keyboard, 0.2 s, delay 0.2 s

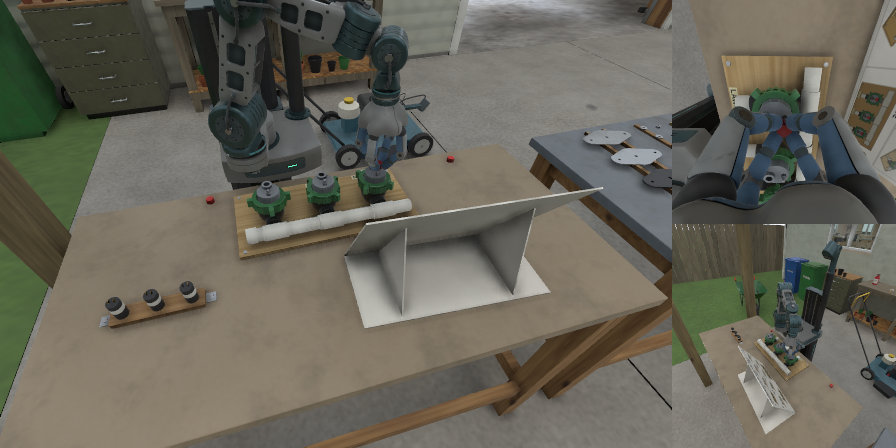R 102 501 702, 0 100 0, -49 0 -87, 14, tips 0 -16 156, 17 0 156, 0 17 156, -16 0 156. Base. Camera 647, -1 72 70, 100 1 0

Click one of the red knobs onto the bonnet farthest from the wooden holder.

> f4 x14
